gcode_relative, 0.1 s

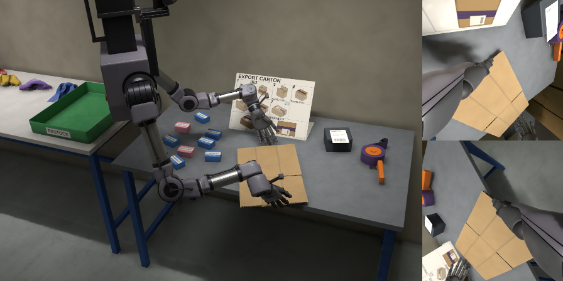R 525 -286 891, 39 91 -12, 29 -24 -93, 31, tips 55 104 74, 30 143 97, 5 156 98, -20 147 94, -43 117 91. L 610 81 899, -6 -99 -12, -37 -9 92, 29, tips 55 -104 74, 30 -141 100, 5 -155 99, -20 -147 96, -44 -122 85. Base. Camera 37 -1691 2043, 14 83 -54, 98 -20 -7

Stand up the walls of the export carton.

T1 G91 G1 X-0.1 Y-0.1 Z10.4 A0.0 B0.0 C0.0 S29.1
T2 G91 G1 X-0.1 Y-0.3 Z9.6 A0.0 B0.0 C0.0 S28.6
T2 M100 (middle) 0.0 -1.1 -0.3
T2 M100 (ring) -0.2 -1.9 -2.8
